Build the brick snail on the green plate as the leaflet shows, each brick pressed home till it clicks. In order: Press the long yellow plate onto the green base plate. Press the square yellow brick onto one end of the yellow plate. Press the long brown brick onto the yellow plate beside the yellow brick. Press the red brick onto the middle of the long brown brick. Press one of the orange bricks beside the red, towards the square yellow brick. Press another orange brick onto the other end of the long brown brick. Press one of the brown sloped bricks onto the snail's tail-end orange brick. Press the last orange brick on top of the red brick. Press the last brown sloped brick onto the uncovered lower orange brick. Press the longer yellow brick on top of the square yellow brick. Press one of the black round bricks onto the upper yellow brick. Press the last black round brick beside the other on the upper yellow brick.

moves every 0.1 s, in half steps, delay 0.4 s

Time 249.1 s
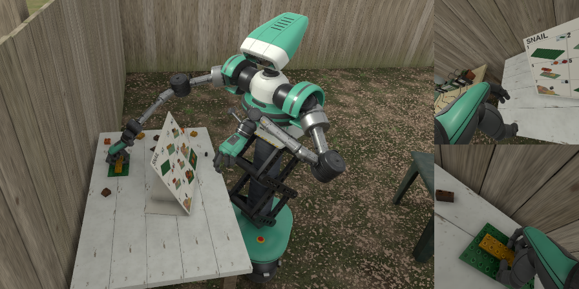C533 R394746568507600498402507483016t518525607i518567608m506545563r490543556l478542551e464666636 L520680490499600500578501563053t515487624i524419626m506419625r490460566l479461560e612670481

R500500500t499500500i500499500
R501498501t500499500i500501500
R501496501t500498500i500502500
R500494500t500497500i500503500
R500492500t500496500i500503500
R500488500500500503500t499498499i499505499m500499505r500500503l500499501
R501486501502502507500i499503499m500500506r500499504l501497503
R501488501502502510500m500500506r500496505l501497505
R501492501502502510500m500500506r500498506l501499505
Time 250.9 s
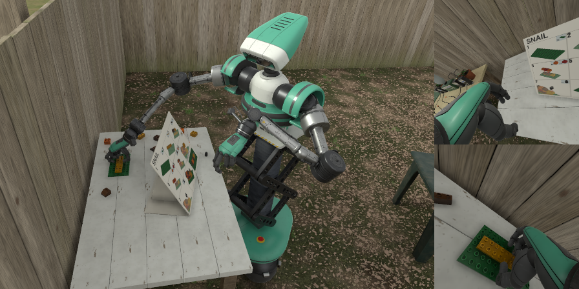C533 R394743568500600500401500484022t517521607i517572608m506544574r490541565l478539559e464664639 L520680490499600500578501563053t515487624i524419626m506419625r490460566l479461560e612670481

R500502500t500504500i500496500
R500506500i500499500
R501510501t500498498i501493498m500500499r500500499l501500499
R501510501t500498500i500498500m500500501l501500500
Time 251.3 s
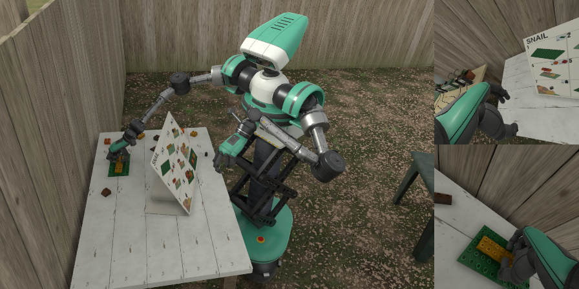C533 R394743568500600500401500484005t517532607i518560608m506544574r490540566l478539560e464664638 L520680490499600500578501563053t515487624i524419626m506419625r490460566l479461560e612670481

R500512500t500500499i500499500
R503516500t501507498i501496498m500500499r500501498l500500499
R503522500t502512495i502491495m500500497r500500497l500500497
R501526501t502511495
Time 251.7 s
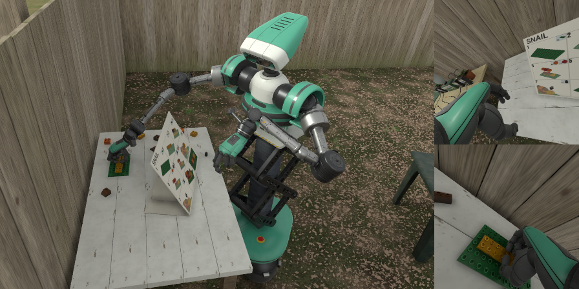C533 R394744569500600500401500484001t517534606i519556607m506544573r490540566l479539559e464665638 L520680490499600500578501563053t515487624i524419626m506419625r490460566l479461560e612670481

R503530500t501506498i501495499m500500497r500500497l501500497
R504534501t500503500i499497501m500500497r500500497
R504538501504498493500t500502501i499498502m500500497l501501498
R504542501505498486500t500501501i499499502m500500497r500500497l500500498
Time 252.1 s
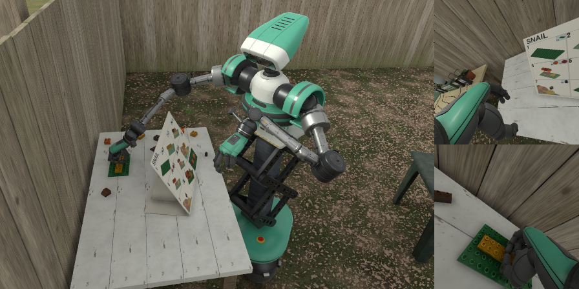C533 R394745568500600499401500485000t518540603i520552603m506544572r490540564l479539557e465666637 L520680490499600500578501563053t515487624i524419626m506419625r490460566l479461560e612670481

R503544503506500484500t501500502i500500503m500500497l500500498
R504548504506500484500t500500502i499501503m500500497r500501497l500500498
R504548504505500494500m500500497l500501498
R507552504503500508500m500500497
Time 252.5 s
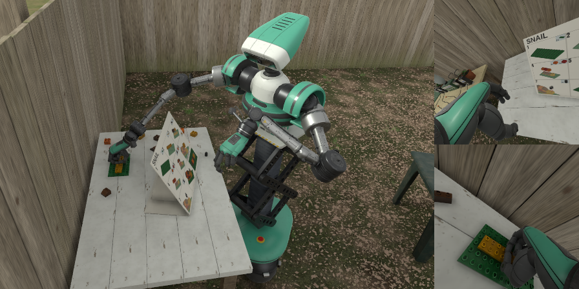C533 R394746568501600499401501484000t518540602i520551603m506544569r490540561l479540555e465666636 L521680490499600500578501563053t515487624i524419626m506419625r490460566l479461560e612670481

R507552504502500518500t500502503i499501504m500501498r499501499l500501499e503510508
R507552504501500520500t500502503m500501498l500501499
R506552502502500518500t501503502i500499503m500501499r499501499
R504550504502500515500r500501499
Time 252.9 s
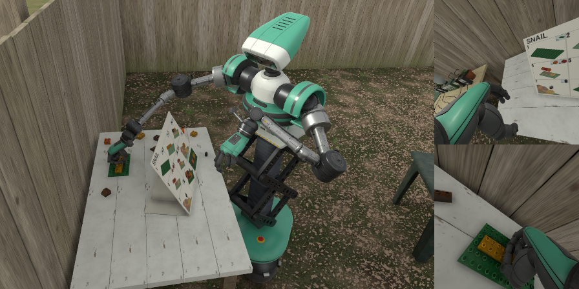C533 R394746568505600499401505485000t518539601i520551602m506544565r491541557l479540552e465667635 L521680490499600500578501563053t515487624i524419626m506419625r490460566l479461560e612670481

R503550503503498508500t501503503r500502499
Ri500497503
R503550503504500498500t501504502
Ri500497502
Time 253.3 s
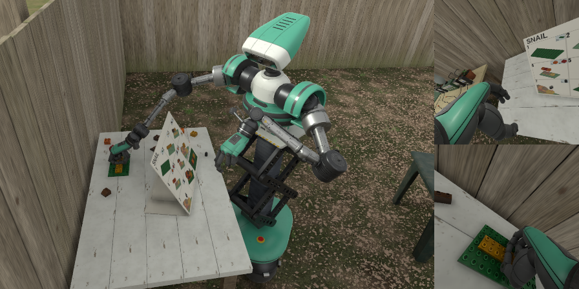C533 R394747568489599496402488485000t518540600i520552602m506545563r490542556l478541551e465667639 L521680490499600500578501563053t515487624i524419626m506419625r490460566l479461560e612670481

hold
hold
R493508499501500499500
hold
hold
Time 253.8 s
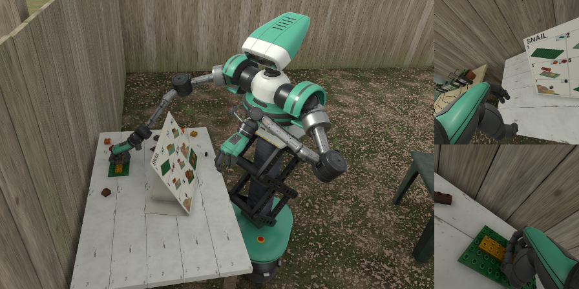C533 R394747568486599496402485485000t518540600i520553602m506545563r490543556l478541551e465667639 L521680490499600500578501563053t515487624i524419626m506419625r490460566l479461560e612670481

Rt501504500i500497500
R503512500t501504499
R501510499t500495504i499505504m500499508r500498507l501498506
R503500500500500500500t500494504i499505503
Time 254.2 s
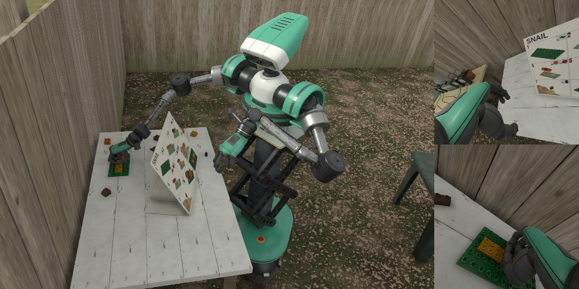C533 R393746568487599496402486485000t518541603i520552604m506545563r490543556l478541551e465666640 L520680490499600500578501563053t515487624i524419626m506419625r490460566l479461560e612670480

R503490500t500493505r500498506
R500478500t500494504i499503502
R500466500t500496502m500500502r500500502l500500502
R501456501t500500499m500500502r500500502
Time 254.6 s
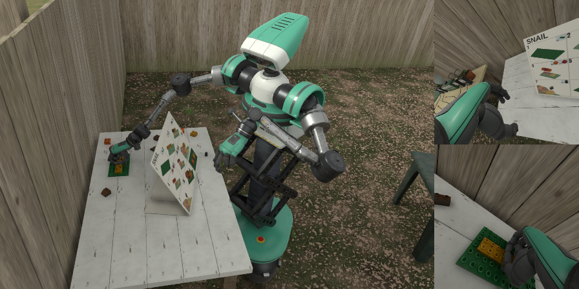C533 R393746568487599496402486485000t517540605i519555606m507544569r490541561l479540555e465666640 L520680490499600500578501563053t515487624i524419626m506419625r490460566l479461560e612670481

R501456501t500502499m500500502r500500502l500500502
R500464500t500502499m500500502 L500502500
R497474500t500502499r500499501
R500488500m500500502
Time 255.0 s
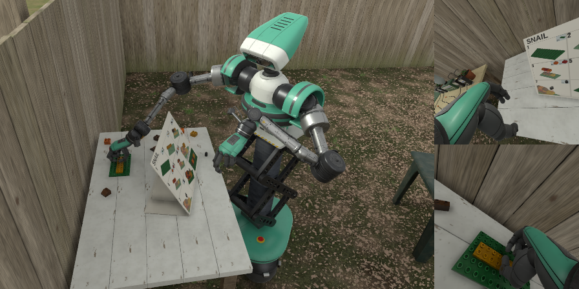C533 R393739568486599496402486485001t517534608i518558608m507544572r490541564l479539558e464664643 L520680490499600500578501563053t515487624i524419626m506419625r490460566l479461560e612670481

hold
hold
hold
hold
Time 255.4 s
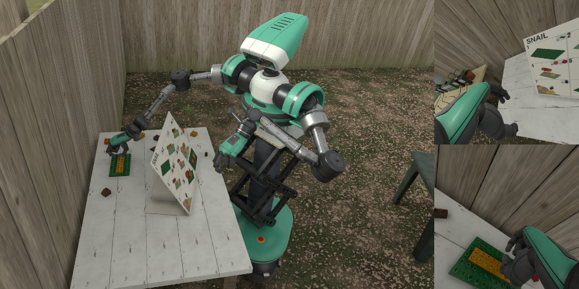C533 R393733568486599496402486485000t517537607i518558608m507543574r490540566l479539559e464662644 L520680490499600500578501563053t515487624i524419626m506419625r490460566l479461560e612670481

Re506520503
Re509534505
Re512540505
Re513540504
Re514538502
Re516538501
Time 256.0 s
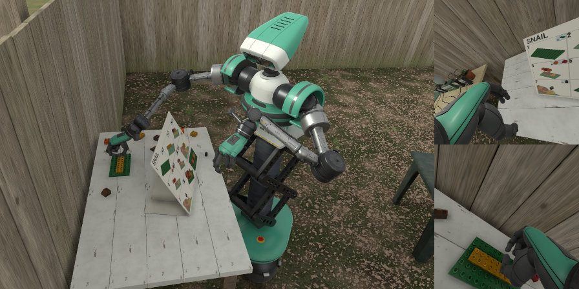C533 R393733568487599496402486485000t517537606i518558608m507543574r490540566l479539559e465665645 L520680490499600500578501563053t515487624i524419626m506419625r490460566l479461560e612670481

Re515540498
Re518540495
Re518538495
R499500501
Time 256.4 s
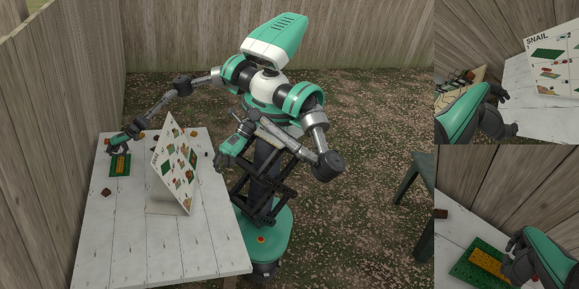C533 R393733568487599496402486485000t517537606i518558608m507543574r490540566l479539559e468673645 L520680490499600500578501563053t515487624i524419626m506419625r490460566l479461560e612670481

R500502503
hold
hold
hold
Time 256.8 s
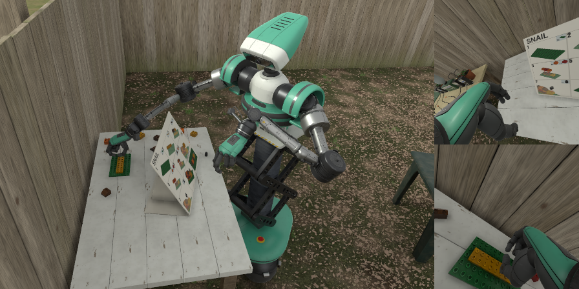C533 R393733568487599496402486485000t517537606i518558608m507543574r490540566l479539559e471680645 L520680490499600500578501563053t515487624i524419626m506419625r490460566l479461560e612670481

Rt500496505i499504506m499500504
Rt500483515i498518515m499504521
Rt500469518i500535517m498524542
Rt500459511i505538509m499554544
Rt499469503m499553528
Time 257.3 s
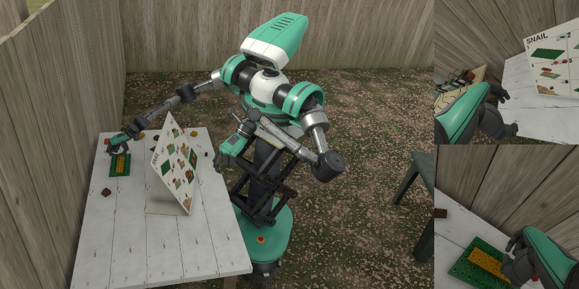C533 R393734568486599496402486485000t517536607i518559610m506543575r490540566l479539559e471680645 L520680490499600500578501563053t515487624i524419626m506419625r490460566l479461560e612670481

Rt498482499i506512498m502539509
Rt498492499i503507499m502518501
Rm502508500
hold
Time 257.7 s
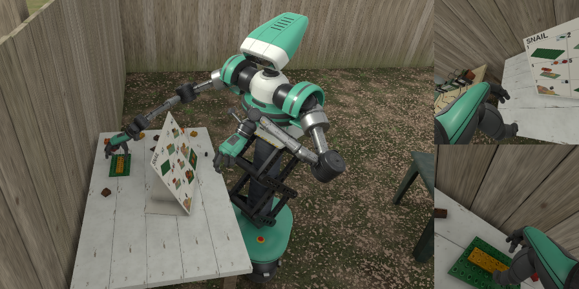C533 R393734568486599496402486485083t517496624i521599626m504588625r490540566l479539559e471680645 L520680490499600500578501563053t515487624i524419626m506419625r490460566l479461560e612670481

hold
R500484500t500506501i500494501m500498499
R502468504t500512501i500488501m500492500
R510456525500496500500t500515501i500485501m500488500
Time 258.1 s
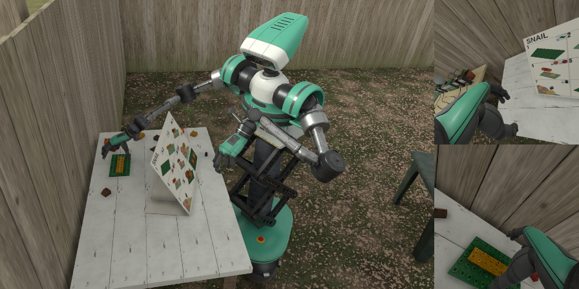C533 R393734568486599496402486485096t515488623i524606624m506606626r490540566l479539559e471680645 L520680490499600500578501563053t515487624i524419626m506419625r490460566l479461560e612670481

R520458550501490499500t500513500i500488500m500487500
R530482583501482496500t499512500i500488500m500488500
R540510605502478494500t499506500i500495500m500488500
R548526615503476494500t500506500i500495500m500494500
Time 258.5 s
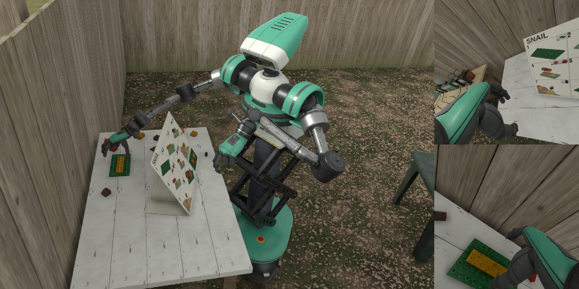C533 R394728570486599496402486484082t516499624i524594625m507599625r490540566l479539559e471678648 L520680490499600500578501563053t515487624i524419626m506419625r490460566l479461560e612670481

R556526612502474494500i500496500m500495500
R570522605503472494500t500504500i500498500m500499500
R581514599503472494500t501515499i500493500m500493499r500501498l500500499
R589508593503472494500t500501500i500499500m500499500r500500501l500500501
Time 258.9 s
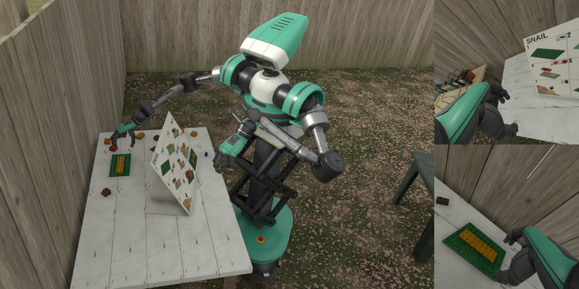C533 R402728589489599495405489470059t515510624i524584625m506585625r490540566l479539559e475670670 L520680490499600500578501563053t515487624i524419626m506419625r490460566l479461560e612670481

R594504590503472494500t500497500m500499500r500500501
R600500584504472496500
R604496579504472496500
R609490573503472494500
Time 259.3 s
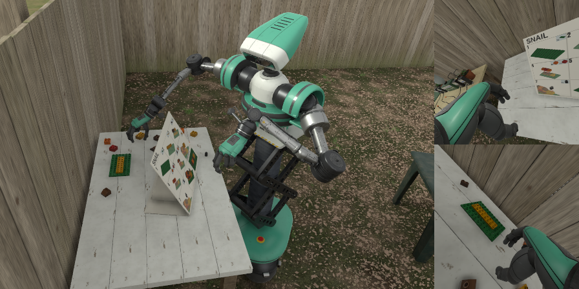C533 R417731610493600496413492451044t516520624i524578625m506580625r490540565l478539559e484648688 L520680490499600500578501563053t515487624i524419626m506419625r490460566l479461560e612670481

R614486567503472494500
R617482561504474496500
R618480557503474497500
R618480554503474497500
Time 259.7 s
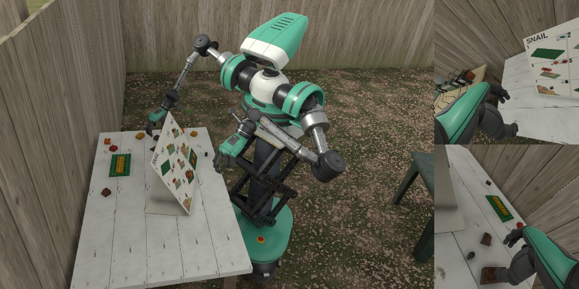C533 R439730626496600497424495435053t515513624i524580625m506581625r490540566l478539560e495625693 L520680490499600500578501563053t515487624i524419626m506419625r490460566l479461560e612670481

R616484553504474496500
R605504548504476496500
R589528542503480497500
R560548529500486497500
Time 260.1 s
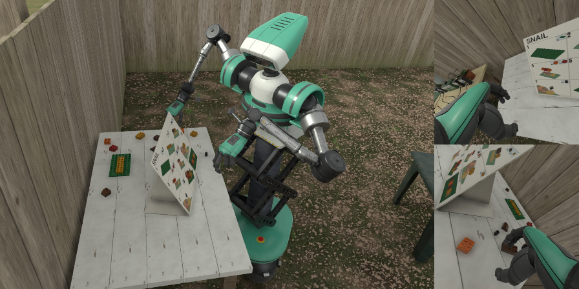C533 R463725638498600498438497422053t515513624i524580625m506581625r490540566l478539560e514613698 L520680490499600500578501563053t515487624i524419626m506419625r490460566l479461560e612670481

R532556515500492497500
R513548506
R504534501
R501516501
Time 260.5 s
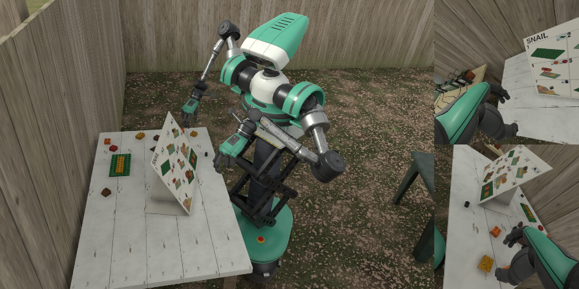C533 R481730647499600499449499414053t515513624i524580625m506581625r490540566l478539560e526612700 L520680490499600500578501563053t515487624i524419626m506419625r490460566l479461560e612670481

hold
R500500500
hold
hold
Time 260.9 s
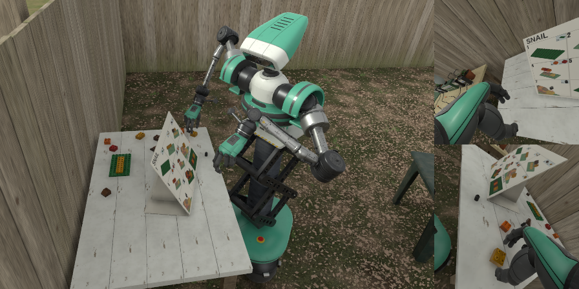C533 R483737647500600500450499413053t515513624i524580625m506581625r490540566l478539560e524619703 L520680490499600500578501563053t515487624i524419626m506419625r490460566l479461560e612670481

hold
hold
R501506499t500505500i500495500m500495500
R503514497
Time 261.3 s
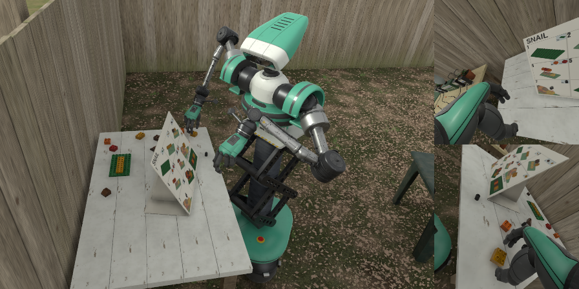C533 R483737647500600500450500413053t515513624i524580625m506581625r490540566l478539560e524619703 L520680490499600500578501563053t515487624i524419626m506419625r490460566l479461560e612670481

R503520497t500505500i500495500m500495500
R501522499t500504500i500495500m500495500
R501518499t500504500i500495500m500495500
R500512500t500504500i500495500m500495500
R501508501t500504500i500495500m500495500
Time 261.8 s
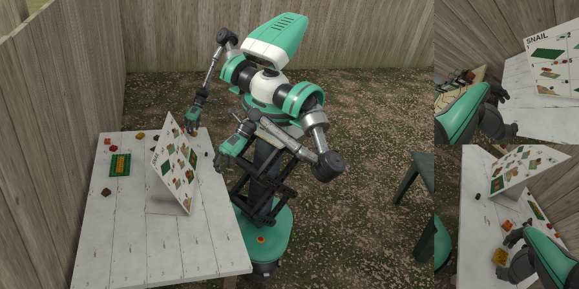C533 R483740647500600500450500413044t515517624i524576625m506576625r490540566l478539560e523622704 L520680490499600500578501563053t515487624i524419626m506419625r490460566l479461560e612670481

R500502500t500504500i500495500m500495500
Rt500504500i500495500m500495500
Rt500505500i500495500m500495500
Rt500505499i500497499m500498499l500500499
